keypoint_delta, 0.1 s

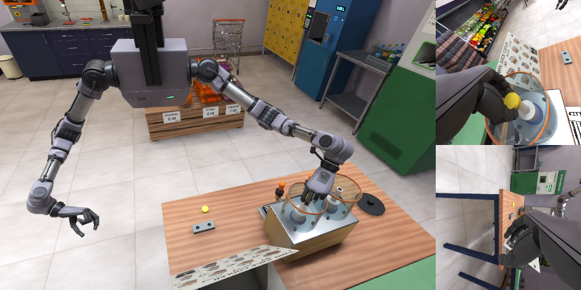R -531 904 487, 49 64 -59, 77 0 64, 36, tips 15 21 125, 23 72 125, 5 72 126, -11 40 66, -27 38 59. L 376 696 528, 0 100 0, 65 0 76, 33, tips 15 -22 124, 23 -70 125, 5 -69 125, -12 -43 55, -28 -40 51. Base. Camera 1038, 2 64 77, 100 -3 0

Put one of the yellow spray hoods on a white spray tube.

R500500500503500503496500497t500500500i500500501r500500500l500500500 L500506500490500489510500511t502480495i499510498m500509497r500500500l500500501
